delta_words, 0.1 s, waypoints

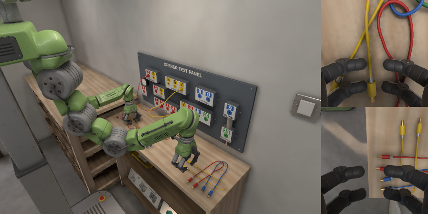R 75 675 610, -1 100 0, 74 1 67, 25, tips 19 -20 130, 18 21 131, -18 20 131, -18 -20 131. L -246 805 1152, 4 100 -6, -88 0 -48, 21, tips 18 19 131, 18 -18 131, -18 -18 131, -18 18 131. Base. Camera 805, -3 51 86, 100 6 0

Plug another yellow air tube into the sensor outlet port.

R down 1 tipaway 0t500500500i500500500m500500500r500500500 L left 4 down 3 near 3 close 1t500500500i500499500m500501500 B500500500
